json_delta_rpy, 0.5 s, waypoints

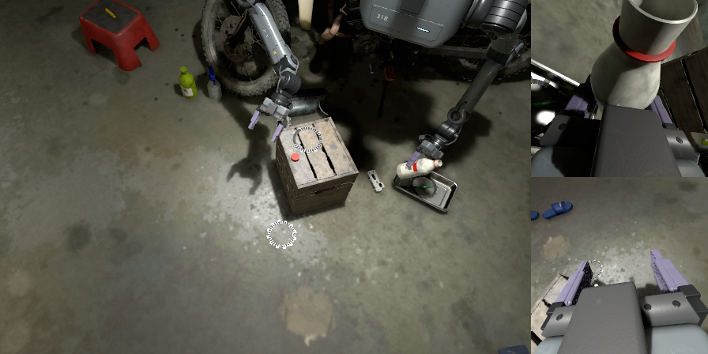R 454 -332 440, 80 -14 -58, -17 -98 0, 94. L 195 284 187, 81 -28 -51, 5 -85 53, 70. Base. Camera 1149 5 1613, -40 -19 -90, -42 91 0

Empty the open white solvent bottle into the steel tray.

{"right": {"position": {"x": 0.3, "y": -0.3, "z": 0.1}}, "left": {"position": {"x": -20.2, "y": -20.1, "z": -51.2}, "rotation": {"roll": -20.3, "pitch": 6.2, "yaw": 10.6}, "grip": 0.65}, "base": {"forward": 0.0, "left": 0.1, "turn_left": 0.0}}
